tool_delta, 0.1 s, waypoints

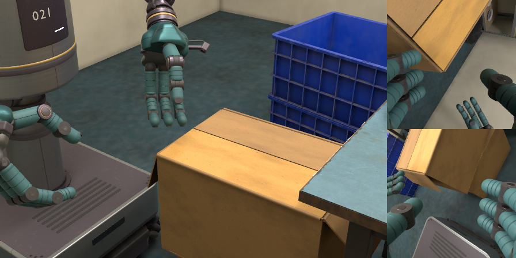R -291 619 954, 75 57 33, -13 62 -77, 104, tips 0 -68 232, 37 64 235, 0 64 235, -37 64 235. L -62 601 1193, 12 62 -77, 21 -78 -59, 104, tips 0 68 232, 37 -65 235, 0 -65 235, -37 -65 235. Camera 1294, -1 49 87, 100 1 0

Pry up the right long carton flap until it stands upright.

R500500500501499499501t500500500i500500500m500500500r500500500 L502498506499499501499t500499500i500500500m500501500r500501500
